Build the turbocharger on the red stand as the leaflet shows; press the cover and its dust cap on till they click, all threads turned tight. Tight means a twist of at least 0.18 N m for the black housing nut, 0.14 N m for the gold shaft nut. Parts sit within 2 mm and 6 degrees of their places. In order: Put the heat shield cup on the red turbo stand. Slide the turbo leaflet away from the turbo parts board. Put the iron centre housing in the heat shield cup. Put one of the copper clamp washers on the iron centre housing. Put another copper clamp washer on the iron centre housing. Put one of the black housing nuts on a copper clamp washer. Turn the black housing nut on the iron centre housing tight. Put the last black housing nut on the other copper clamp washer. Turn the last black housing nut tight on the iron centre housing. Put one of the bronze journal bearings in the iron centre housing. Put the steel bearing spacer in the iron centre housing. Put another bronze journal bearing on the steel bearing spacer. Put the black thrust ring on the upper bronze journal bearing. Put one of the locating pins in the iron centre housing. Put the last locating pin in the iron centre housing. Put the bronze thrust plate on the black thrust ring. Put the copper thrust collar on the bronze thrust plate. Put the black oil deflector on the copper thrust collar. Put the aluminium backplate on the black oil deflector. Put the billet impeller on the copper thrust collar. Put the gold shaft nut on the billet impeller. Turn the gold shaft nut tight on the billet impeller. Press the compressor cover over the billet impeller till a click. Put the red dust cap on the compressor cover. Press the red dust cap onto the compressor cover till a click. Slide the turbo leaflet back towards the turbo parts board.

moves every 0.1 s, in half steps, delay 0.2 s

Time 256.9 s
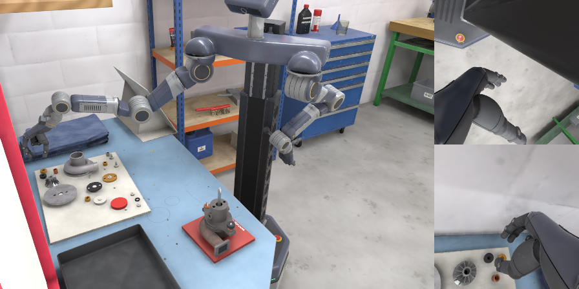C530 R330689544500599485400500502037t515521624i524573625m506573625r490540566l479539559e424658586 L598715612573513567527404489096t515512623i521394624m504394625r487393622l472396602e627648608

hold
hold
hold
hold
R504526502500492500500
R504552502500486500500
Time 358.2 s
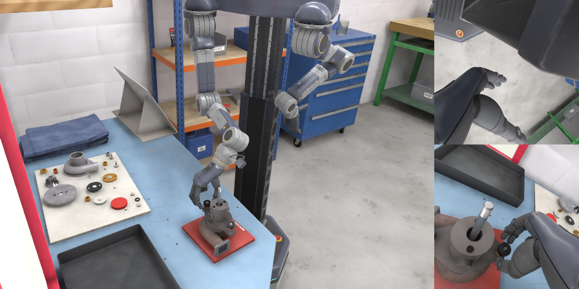C530 R497694485505599486407500464033t515523624i523571625m506571625r490541562l479539558e495644577 L599671612573514567528404489096t515512623i521394624m504394625r487393622l472396602e628604608

Rr500500502l500500501
Rr500500502
Rr500500502
R499494501
R499474501
R499454501
R504438496501490501500
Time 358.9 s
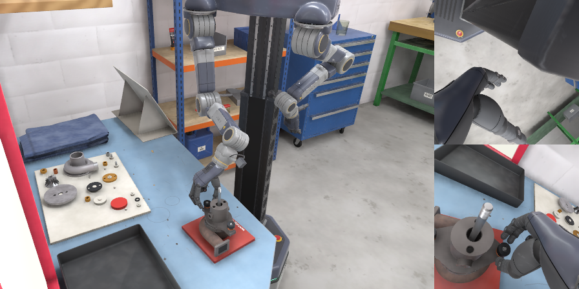C530 R497692485505599486407500464033t515523624i523571625m506571625r490540566l478539559e495644577 L599671612573514567528404489096t515512623i521394624m504394625r487393622l472396602e628604608

R510432490501480504500
R512436486504474507500
R512442483505470509500
R513446482504466507500
R515448481504466507500
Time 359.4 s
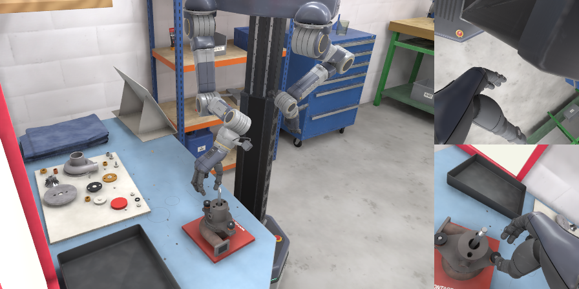C530 R499675482502599490416497447033t515523624i523571625m506571625r490540566l478539559e496643574 L599671612573514567528404489096t515512623i521394624m504394625r487393622l472396602e628604608

R518454478504468507500
R522462474504468507500
R525470468504466507500
R527478464504466507500
R530488462503468509500
